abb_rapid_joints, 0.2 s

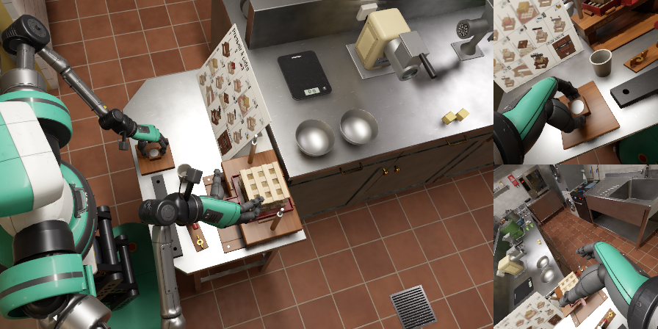R joints 88 54 -53 131 -122 96 -41, 451 -114 535, 55 62 -56, 65 -74 -18, 96, tips 15 -12 123, 21 106 124, 4 106 125, -13 107 122, -28 104 102. L joints -24 88 -32 127 -8 -28 103, 289 276 38, 0 -22 -98, -100 0 0, 37, tips 15 -21 124, 24 -72 125, 7 -73 125, -10 -40 60, -21 -39 54. Torso joints 418. Base. Camera 287 -432 1424, 20 37 -90, 95 -30 9
T_ROB_R: MoveAbsJ [87.7,54.0,-52.8,131.3,-121.7,96.1,-41.4], vmax, fine, tool0;
T_ROB_R: g_MoveTo 96.0;
T_ROB_R: Set_thumb [15.0,-12.0,123.1];
T_ROB_R: Set_index [21.1,105.6,124.2];
T_ROB_R: Set_middle [4.0,106.3,125.3];
T_ROB_R: Set_ring [-12.5,106.7,121.6];
T_ROB_R: Set_little [-28.1,104.3,102.2];
T_ROB_L: MoveAbsJ [-23.6,88.5,-32.0,127.3,-7.8,-28.1,102.9], vmax, fine, tool0;
T_ROB_L: g_MoveTo 36.6;
T_ROB_L: Set_thumb [15.4,-20.8,124.1];
T_ROB_L: Set_index [24.1,-72.2,125.1];
T_ROB_L: Set_middle [6.7,-72.6,124.8];
T_ROB_L: Set_ring [-9.6,-40.1,59.9];
T_ROB_L: Set_little [-21.1,-39.5,54.4];
Set_torso [418.0];
Set_base [0.0,0.0,0.0];

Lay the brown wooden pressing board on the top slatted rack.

T_ROB_R: MoveAbsJ [87.7,54.0,-52.8,131.4,-121.7,96.1,-41.4], vmax, fine, tool0;
T_ROB_L: MoveAbsJ [-23.7,90.7,-31.9,128.6,-8.3,-28.4,105.1], vmax, fine, tool0;
T_ROB_L: g_MoveTo 21.6;
T_ROB_L: Set_thumb [17.3,-42.8,118.2];
T_ROB_L: Set_index [22.9,-60.9,122.4];
T_ROB_L: Set_middle [6.3,-62.0,121.7];
T_ROB_L: Set_ring [-9.6,-41.1,56.9];
T_ROB_L: Set_little [-21.1,-40.5,52.4];
